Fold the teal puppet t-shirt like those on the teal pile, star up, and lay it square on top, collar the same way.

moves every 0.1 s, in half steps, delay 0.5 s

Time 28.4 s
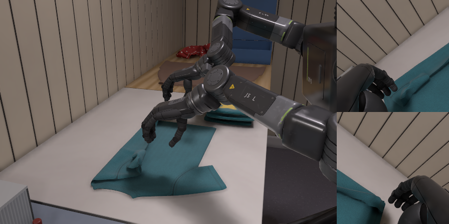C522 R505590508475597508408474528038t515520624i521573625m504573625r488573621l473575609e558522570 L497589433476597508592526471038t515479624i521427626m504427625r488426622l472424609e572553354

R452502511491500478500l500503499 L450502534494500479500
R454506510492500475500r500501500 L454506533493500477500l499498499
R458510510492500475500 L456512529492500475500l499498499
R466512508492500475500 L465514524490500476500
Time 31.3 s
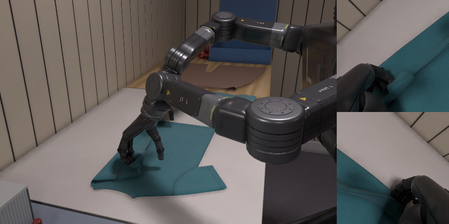C522 R493608510519598494406520529073t515503624i521591626m504591625r488591622l472592608e554535567 L485608442519598493593480471073t515498624i521410626m503409625r488409622l472407608e549556378

R528500493 L536498486
R528500493 L537498488
R528498493 L537498488e518492478
R527498495 L537498488
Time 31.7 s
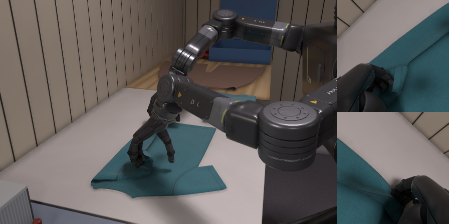C522 R498608509520598494406521529074t515503624i521591625m504591625r488591622l472592608e554533568 L493608440519598493593480471073t515498624i521410626m503409625r488409622l472407608e553556373

R529498494 L537498488
R528498493 L535496489
R528498493 L537498488
R528498493 L537498488
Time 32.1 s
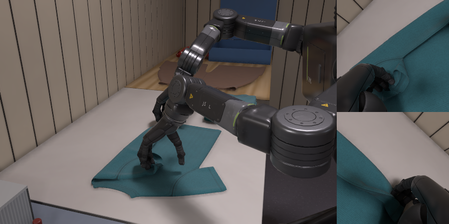C522 R503608507519598494406520529074t515503624i521591625m504591625r488591622l472592608e555533569 L499608437519598493593480471073t515498624i521409626m503409625r488409622l472407608e557556368

R526498494 L536498486
R528494493 L534492487
R530484494 L531484491
R529470494 L529470494
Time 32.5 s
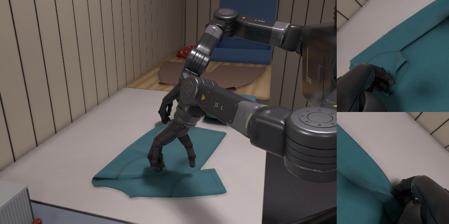C522 R508608505519598494406520529074t515503624i521591625m504591625r488591622l472592608e555532570 L506608434519598493593480471073t515498624i521409626m503409625r488409622l472407608e561555363

R524458494 L525458496
R516462496 L519462497
R509480500 L509478500
hold
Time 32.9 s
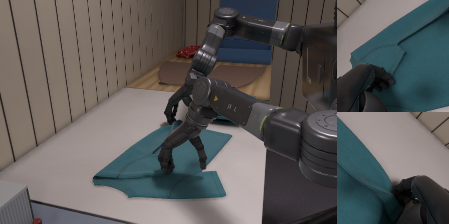C522 R514608503519598494406520529074t515503624i521591625m504591625r488591622l472592608e556532570 L513607431519598493593479471073t515498624i521409626m503409625r488409622l472407608e566555359

hold
R501498502
R504496500t500503500i500498500m500497500r500497500l500497501 L504498498t500496500i500502500m501503500r500502500l500502501
R520496490501502502500t500508500i500492500m500492500r500492500l500492501 L508498489502502504500t500490500i500507500m501509500r500508500l500507501
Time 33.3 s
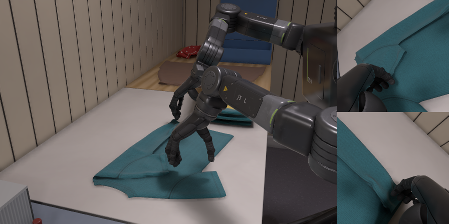C522 R518601502519598494406520529074t515503624i521591625m504591625r488591622l472592608e557528571 L518601430519598493593480471073t515498624i521409626m503409625r488409622l472407608e569552356

R537498479503506505500t500512500i500488500m500488500r500488500l500488501e493488481 L513498478503504505500t500487500i500511500m500512500r500512500l500511501
R550500470502508508500t500511500i500489500m500488500r500488500l500488500e489488470 L517498467504508507500t500488500i500511500m500512500r500512500l500512500
R556500465503510510500t500511500i500489500m500489500r500489500l500495500e485490463 L519500461503510510500t500490500i500511500m500510500r500510500l500510500
R559502466505510509500t500508500i500495500m500495500r500495500l500496500e483492457 L520502461504510512500t500497500i500505500m500505500r500505500l500505500
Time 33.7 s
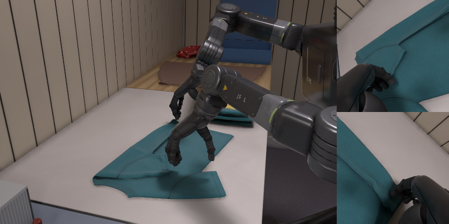C522 R518601502520598494406521529073t515503624i521591625m504591625r488591622l472592608e557527571 L517601430520598493593479471073t515498624i521410626m504409625r488409622l472407608e569552356

R559504466505510509500t500502500i500496500m500496500r500497500l500497500e481494445 L521506462504512512500t500498500i500505500m500503500r500504500l500503500
R555506467505512511500m500499500 L522508464505514511500t500502500i500501500m499500500
R551506472505512511500t500506498i500494499m500497499r500499500 L520508469505514511500t500491499i500507499m500503500r500501500
R545510475505512511500t500502500i500499500m500499500 L520512477505512511500t500499500i500501500m500501500
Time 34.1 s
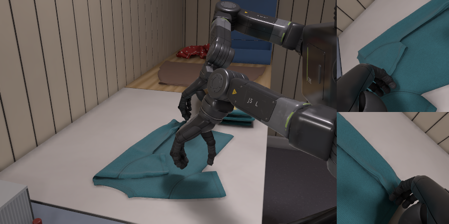C522 R525601498516599494407517533049t515515625i521578626m504578625r488578622l472578609e556526568 L520601425516599495593484467047t515484624i521421626m504423625r488422622l472421609e575551353

R539512480503512510500t500506499i500497499m500498499 L518512482504512512500t500493499i500504499m500502500
R529514485502510508500t500498501i500502501m500501501 L515516486504508507500t500502500i500498500m500499500
R522516491504508507500i500502500 L513518491503506505500i500498500
R515524495 L512522496
